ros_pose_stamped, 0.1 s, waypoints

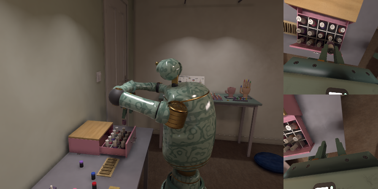R 442 -313 169, 1 1 -100, 1 -100 -1, 31. L 439 -97 202, 17 1 -98, 1 -100 -1, 20. Base. Camera 97 1113 661, 17 -96 -23, -98 -18 1
right_pose: {position: {x: 0.4419, y: -0.3129, z: 0.1690}, orientation: {x: -1.000, y: -0.007, z: -0.005, w: 0.003}}
right_gripper: {position: 0.0307}
left_pose: {position: {x: 0.4394, y: -0.0966, z: 0.2021}, orientation: {x: -0.996, y: -0.006, z: -0.087, w: 0.005}}
left_gripper: {position: 0.0195}
base: {forward: 0.0000, left: 0.0000, turn_left: 0.000}

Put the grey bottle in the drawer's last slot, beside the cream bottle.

right_pose: {position: {x: 0.4425, y: -0.3121, z: 0.1686}, orientation: {x: -1.000, y: -0.007, z: -0.001, w: 0.003}}
left_pose: {position: {x: 0.4201, y: -0.1283, z: 0.1823}, orientation: {x: -0.996, y: -0.004, z: -0.085, w: 0.001}}
left_gripper: {position: 0.0000}
base: {forward: -0.0001, left: 0.0000, turn_left: 0.000}
